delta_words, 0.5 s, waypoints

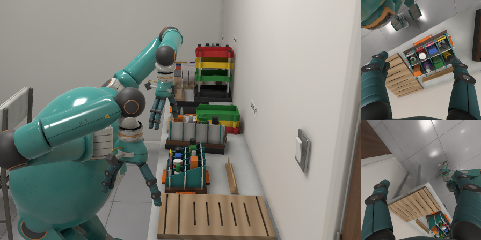R -110 539 990, 0 100 0, -87 0 49, 126, tips 0 -75 145, 12 74 146, -12 74 146. L -44 533 1534, 0 100 0, 51 0 86, 126, tips 0 75 146, 12 -74 147, -12 -74 146. Base. Camera 754, 1 33 94, 100 -2 0

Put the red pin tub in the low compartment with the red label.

done
